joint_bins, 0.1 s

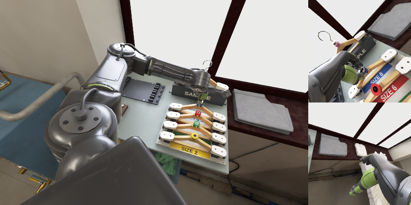R joints 94 27 -64 87 -120 97 -128, 578 -113 400, 0 0 -100, 100 0 0, 96, tips 15 -12 123, 21 106 124, 4 106 125, -13 107 122, -28 104 102. L joints 79 57 -96 102 43 -66 79, 541 311 125, 0 0 -100, -93 -36 0, 15, tips 16 -34 123, 23 -65 125, 5 -62 124, -10 -40 62, -21 -40 56. Torso joints 470. Base. Head 54 48. Camera 70 66 641, 39 54 -74, 81 -59 0

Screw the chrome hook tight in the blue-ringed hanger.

128 128 128 127 128 128 128 255 128 128 128 128 128 128 128 128 128 128 128 128 128 128 128 134 133 120 123 148 153 85 0 128 128 128 128 128 128 128 128 128 128 128 128 128 128 127 127 128 128 128 128 128
